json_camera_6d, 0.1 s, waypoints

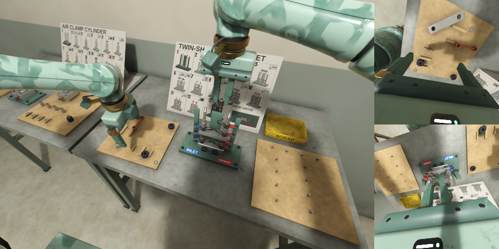R 91 -69 430, 2 70 71, -93 -24 26, 17. L -197 17 564, 4 61 79, 21 -78 59, 110. Base. Camera 522, 0 -69 -72
{"right": {"position": [0.091, -0.069, 0.430], "rotation": [-0.355, 0.672, -0.649, -0.935, -0.241, 0.261], "gripper": 0.017}, "left": {"position": [-0.197, 0.017, 0.564], "rotation": [-0.978, -0.141, 0.156, 0.207, -0.778, 0.593], "gripper": 0.110}, "base": [0.000, 0.000, 0.000]}

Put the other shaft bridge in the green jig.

{"right": {"position": [0.053, -0.083, 0.446], "rotation": [-0.350, 0.680, -0.644, -0.936, -0.243, 0.253], "gripper": 0.013}, "left": {"position": [-0.268, 0.017, 0.605], "rotation": [-0.943, 0.242, -0.230, -0.334, -0.689, 0.643], "gripper": 0.110}, "base": [0.000, 0.001, 0.000]}
